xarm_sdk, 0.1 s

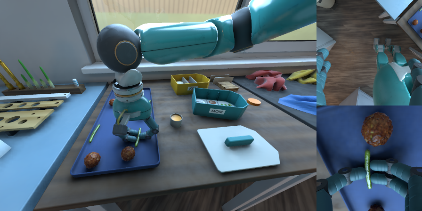R 352 -165 4, 0 -1 -100, 75 66 -1, 4, tips 0 -13 130, 12 9 131, -12 9 131. L 298 239 424, 0 0 -100, 0 -100 0, 126, tips 0 75 145, 12 -74 147, -12 -74 147. Base. Head -46 36. Camera 169 -63 266, 57 -58 -58, -72 -70 0
right.set_servo_cartesian([352.0, -164.5, 3.6, -179.4, 0.3, 131.3])
right.set_gripper_position(30)
right.move_thumb(0.0, -12.5, 129.7)
right.move_index(11.5, 9.1, 130.6)
right.move_middle(-11.5, 9.1, 130.8)
left.set_servo_cartesian([298.2, 239.1, 424.3, -179.9, -0.1, 0.0])
left.set_gripper_position(850)
left.move_thumb(0.0, 75.1, 145.4)
left.move_index(11.5, -74.1, 146.5)
left.move_middle(-11.5, -74.1, 146.5)
base.move(0.0, 0.0, 0.0)
head.move(-45.8, 35.6)

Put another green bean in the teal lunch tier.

right.set_servo_cartesian([352.0, -164.5, 5.6, -179.4, 0.3, 131.3])
right.set_gripper_position(5)
right.move_thumb(0.0, -9.5, 127.7)
right.move_index(11.5, 8.1, 128.8)
right.move_middle(-11.5, 8.1, 128.9)
left.set_servo_cartesian([298.2, 239.0, 424.3, -179.9, -0.1, 0.0])
base.move(-0.2, 0.0, 0.0)
